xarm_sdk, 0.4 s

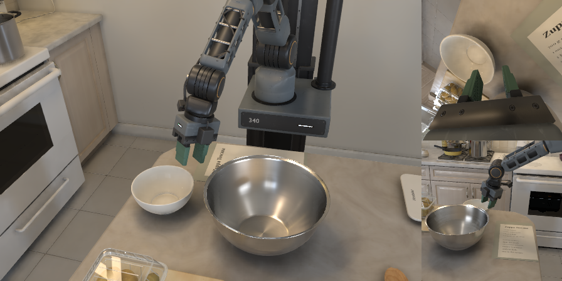R 590 -136 111, 22 -19 -96, -74 61 -29, 40. Camera 1308 131 659, -80 -24 -55, -26 96 -3
arm.set_servo_cartesian([590.0, -136.3, 110.8, -163.1, -0.3, -129.8])
arm.set_gripper_position(362)

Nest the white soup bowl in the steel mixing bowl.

arm.set_servo_cartesian([598.0, -140.9, 70.7, -163.1, -0.3, -129.8])
arm.set_gripper_position(0)
